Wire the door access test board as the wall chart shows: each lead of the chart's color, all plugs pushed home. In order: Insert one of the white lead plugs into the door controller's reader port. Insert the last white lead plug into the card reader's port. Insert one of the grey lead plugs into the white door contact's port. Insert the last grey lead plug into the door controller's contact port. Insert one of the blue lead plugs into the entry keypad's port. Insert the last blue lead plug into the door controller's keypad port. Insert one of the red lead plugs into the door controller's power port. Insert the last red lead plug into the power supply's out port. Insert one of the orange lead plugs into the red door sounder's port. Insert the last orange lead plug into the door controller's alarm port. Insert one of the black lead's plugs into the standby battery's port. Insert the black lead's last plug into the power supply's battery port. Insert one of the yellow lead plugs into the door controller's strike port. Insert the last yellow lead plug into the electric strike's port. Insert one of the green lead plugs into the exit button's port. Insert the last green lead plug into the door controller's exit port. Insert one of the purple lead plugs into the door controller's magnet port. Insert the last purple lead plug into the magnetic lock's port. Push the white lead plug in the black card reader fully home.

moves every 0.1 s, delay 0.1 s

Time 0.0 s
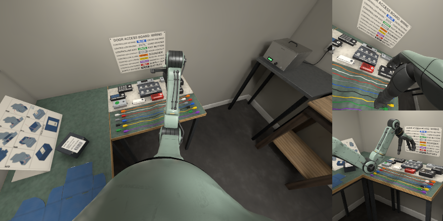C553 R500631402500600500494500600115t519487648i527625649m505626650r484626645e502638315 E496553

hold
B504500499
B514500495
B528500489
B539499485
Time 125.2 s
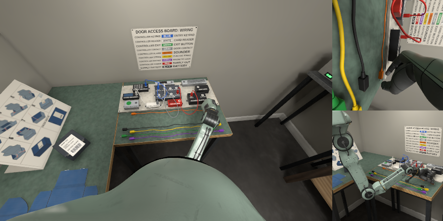C553 R579671380576558529464500593012t519535649i521578650m508553589r487548580e511664266 E514553

R486497503499515499500
R486498503499515499500
R487499502499513500500
R492499502499508500500
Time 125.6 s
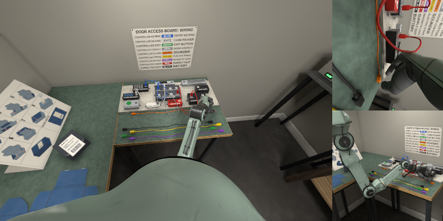C553 R573670381581558510486502599012t519535649i521578650m508553589r487548580e508663270 E514553

R496500501500504500500
hold
hold
hold
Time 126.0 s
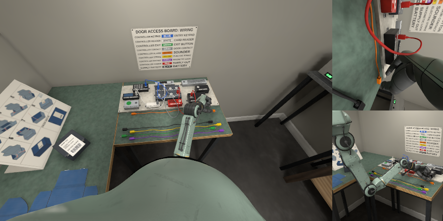C553 R571670381581558505492502600012t519535649i521578650m508553589r487548580e508663271 E514553

R501492502500502503500
R502485504500504506500
R502486504500506509500
R502492503499508512500
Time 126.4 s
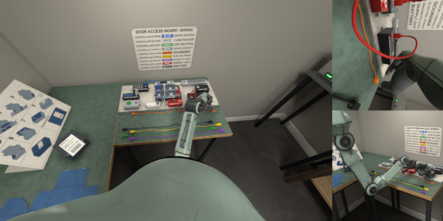C553 R572666382576565501498501600012t519535649i521578650m508553589r487548580e510661277 E514553

R502493502499509513500
R503493502500509513500
R504494503500509513500
R504497503500508512500
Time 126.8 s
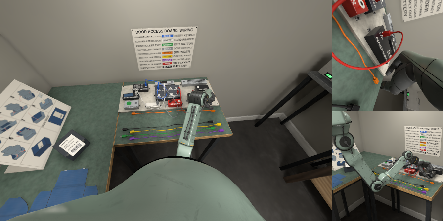C553 R572664383561579491511502599012t519535649i521578650m508553589r487548580e514657286 E514553

R504504502500506508500
R504511501500503505500
R502509500
R501504500
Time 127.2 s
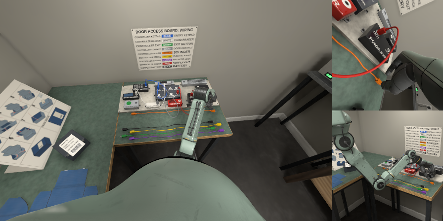C553 R574667383553584488516503599012t519535649i521578650m508553589r487548580e516655288 E514553

R501501500500501500500
hold
R500500500
hold
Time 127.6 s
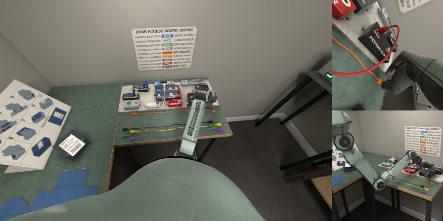C553 R574667383553584488517504598012t519535649i521578650m508553589r487548580e516655288 E514553

R500501500t500501500i500498500
R505508499501499500500t500503499i500496499
R509515498t500501500i500499500
R509517498
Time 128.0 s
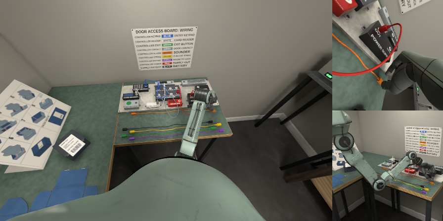C553 R575670383553584489517503599009t520536648i521576650m508553589r487548580e516656287 E514553

R506515499
R503512499
R502509499
R501505500
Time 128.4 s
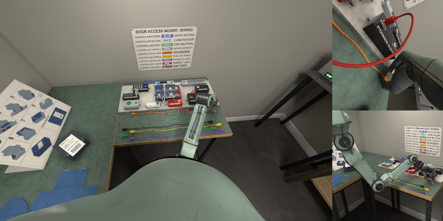C553 R578676382553584489516503599010t519536648i521576650m508553589r487548580e516657285 E514553

R501504499500499500500
hold
hold
Rt500501500i500499500
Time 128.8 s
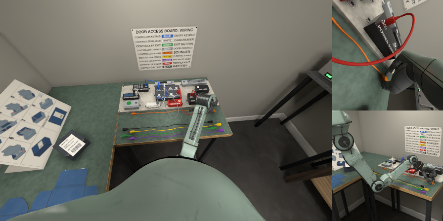C553 R578676383554584490515501599009t519536648i521576650m508553589r487548580e516657284 E514553

Rt500504500i500496500
hold
Rt500504500i501495500
R501504499499501500500t500504500i501494500
Rt500504500i501494500
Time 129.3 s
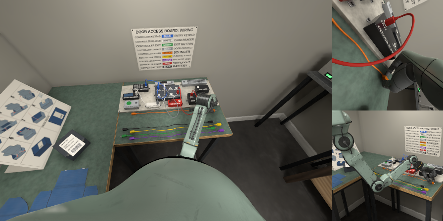C553 R578676383554584491515501599004t520540649i521574651m508553589r487548580e516657284 E514553

Rt500504500i501493499
Rt500501500i501495499
Rt501507498i502488497m500500499r500500499
Rt501514495i503482494m500500496r500500496
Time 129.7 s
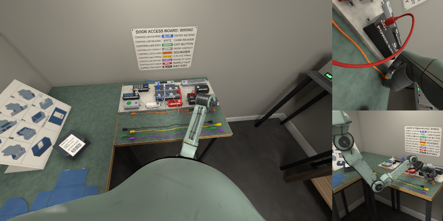C553 R578676383554584491516501599001t520542649i521572651m508553589r487549579e516657284 E514553

Rt502518493i504477491
Rm500500496r500500496
Rt502517494i504477492m500500496r500500497
Rm500500496r500500497
